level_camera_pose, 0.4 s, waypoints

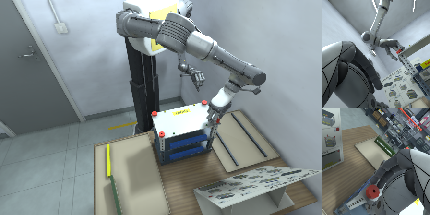R 248 594 514, 1 100 1, -82 1 -57, 33, tips 15 26 134, 25 75 135, 7 75 135, -11 44 71. L 241 709 902, 17 42 -89, -8 91 41, 19, tips 12 -8 134, 22 -42 120, 5 -43 116, -11 -41 115. Base. Camera 871, -2 71 71, 100 2 0
R562648378501600501418501443033t500500500i500500500m500500500r500500500 L560677476517542411492591541019t500500500i500500500m500500500r500500500 B500500500

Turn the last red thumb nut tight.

R562649378501600500487501401033t500499500 L560677475517542411492591541019
